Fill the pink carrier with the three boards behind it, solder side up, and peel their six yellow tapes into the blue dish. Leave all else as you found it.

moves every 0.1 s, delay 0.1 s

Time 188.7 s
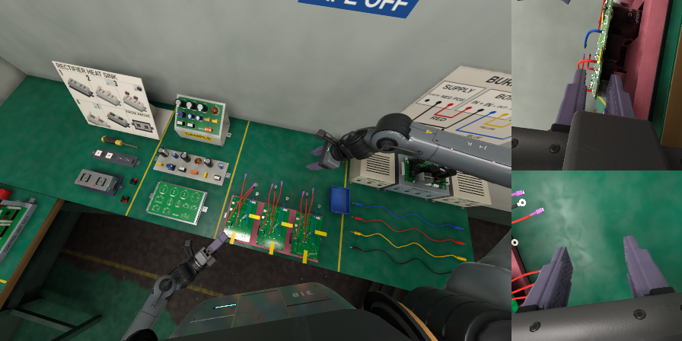C572 R557659316465593514536500593055e637567266 L471688244572498569501600502024e410624152

B454523502
B448525502
B444527502
B443527502
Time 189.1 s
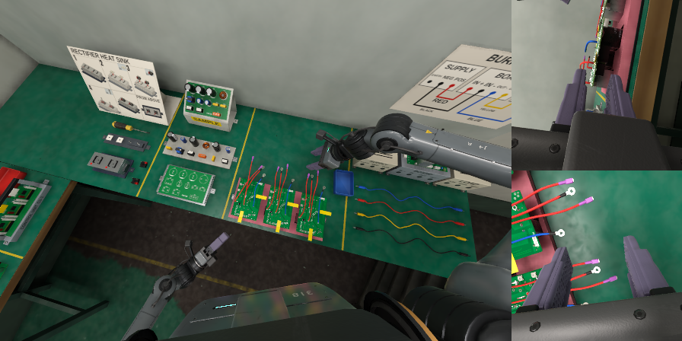C572 R557659315465593514536500593055e637567268 L470688244572498569501600501024e410623154

B445527502
B449525502
B455522502
B464518502
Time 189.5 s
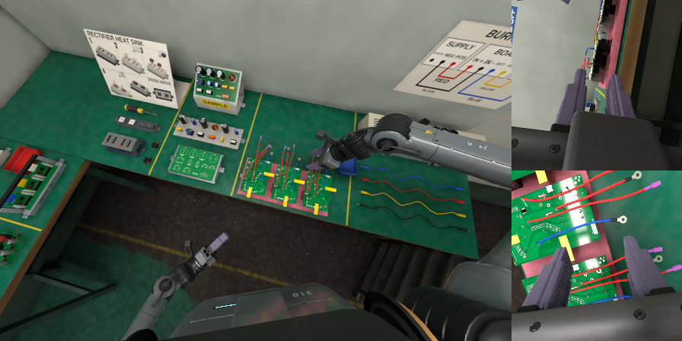C572 R556659315465593514536500593055e637567268 L470688243572498569501600501024e410623153

B473513501
B484507500
hold
hold
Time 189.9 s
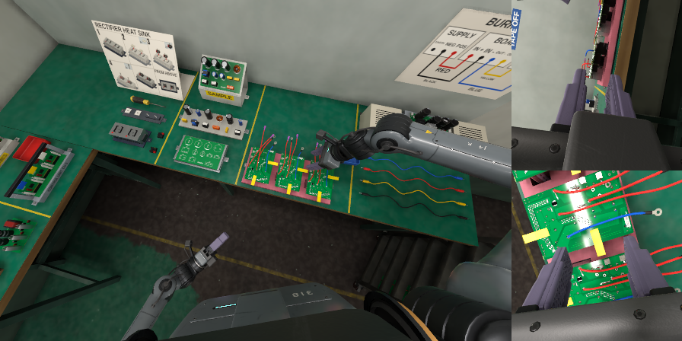C572 R556660315465593514536500593055e636567265 L470688243572498569501600501024e409623151

hold
hold
hold
hold
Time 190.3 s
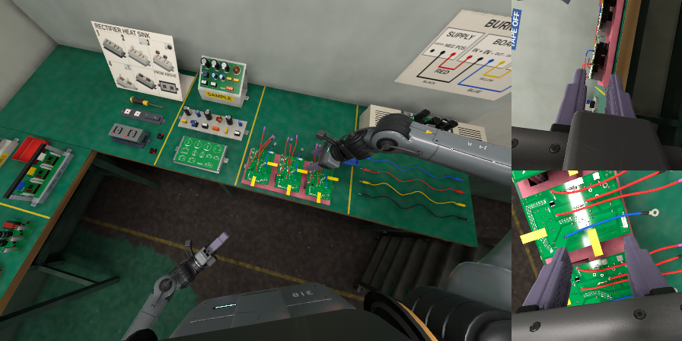C572 R557659315465593514536500593055e636567265 L470688243572498569501600501024e409623150

hold
hold
Le491498504
Le484496507
